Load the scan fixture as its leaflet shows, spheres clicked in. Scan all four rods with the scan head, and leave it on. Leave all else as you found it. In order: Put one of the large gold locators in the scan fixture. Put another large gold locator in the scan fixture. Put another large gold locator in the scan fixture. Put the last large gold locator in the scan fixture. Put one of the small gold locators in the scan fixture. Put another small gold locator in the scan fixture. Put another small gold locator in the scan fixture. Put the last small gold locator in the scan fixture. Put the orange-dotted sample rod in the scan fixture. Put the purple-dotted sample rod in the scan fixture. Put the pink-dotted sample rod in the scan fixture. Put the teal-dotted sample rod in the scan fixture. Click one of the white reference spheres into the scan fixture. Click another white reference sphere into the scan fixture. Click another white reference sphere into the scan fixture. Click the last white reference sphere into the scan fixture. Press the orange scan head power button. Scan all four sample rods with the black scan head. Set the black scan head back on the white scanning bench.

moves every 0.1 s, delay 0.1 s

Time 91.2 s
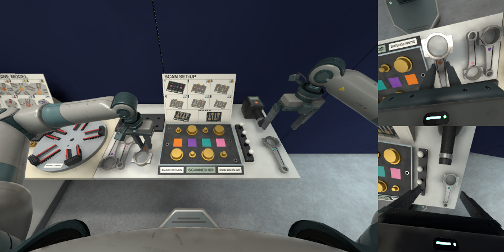C550 R603614346500600500600500500128e655569282 L448636334500600500400500505032e364573311 E500550

L565493518e562503546
L565497518500497500500e562505541
L563499517e562505536
L557502516500497499500e555507528
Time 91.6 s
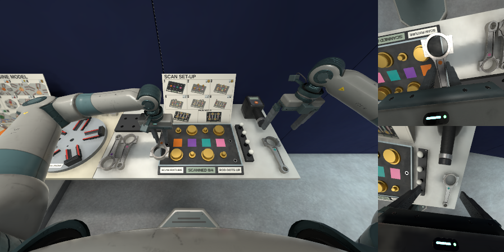C550 R603615345500600500600500500128e655569281 L468634339499600500400499502032e382573325 E500550

L544509511e543509519
L530514507e529512510
L515513503e515509504
Le507505501
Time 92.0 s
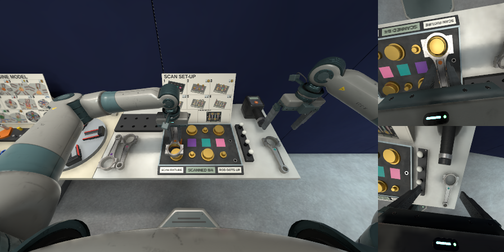C550 R603615345500600500600500500128e654569281 L482637343500600500400500500032e397575333 E500550

hold
hold
hold
L499504499
L499510499
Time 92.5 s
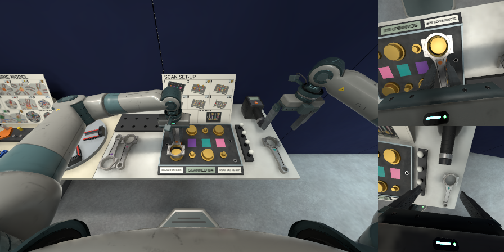C550 R603615345500600500600500500128e655569281 L483639344500600500400500500032e399577333 E500550

L499513499
L499512499
L499510498
L499510498
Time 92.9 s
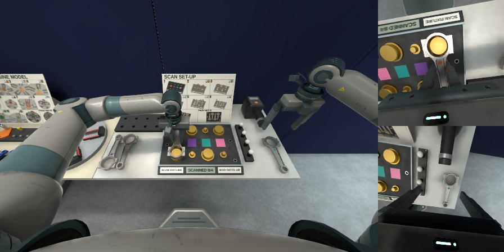C550 R603615345500600500600500500128e655569281 L483643344500600500400500500032e399580332 E500550

L499509498
L499507499
hold
L500500499500500500500
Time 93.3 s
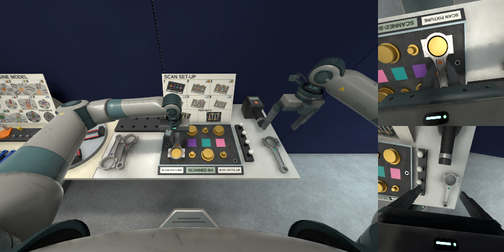C550 R603615345500600500600500500128e655569281 L483647344500600500400500500032e399582332 E500550

hold
hold
L499499499500500500514
hold
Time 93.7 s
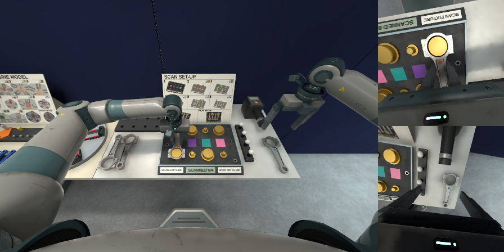C550 R603615345500600500600500500128e655569281 L483647344500600500400500500032e399582332 E500550

hold
L499500499
L499498499
L496488499
L491477500
